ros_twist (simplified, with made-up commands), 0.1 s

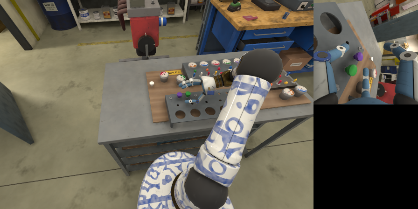R 494 -72 984, 11 91 -39, 82 14 55, 90, tips 0 -52 146, 48 28 147, -44 25 147. Base. Camera 13 140 1542, 60 -9 -80, -14 -99 0

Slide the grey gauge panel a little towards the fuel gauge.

twist: {linear: {x: -0.072, y: -0.071, z: 0.007}, angular: {x: -0.66, y: 0.18, z: -0.30}}
gripper: {position: 0.122}
thumb: {thumb_x: 0.000, thumb_y: -0.053, thumb_z: -0.001}
index: {index_x: 0.040, index_y: 0.032, index_z: -0.010}
middle: {middle_x: -0.051, middle_y: 0.021, middle_z: -0.010}
cmd_vel: {linear: {x: 0.000, y: 0.000}, angular: {z: 0.00}}
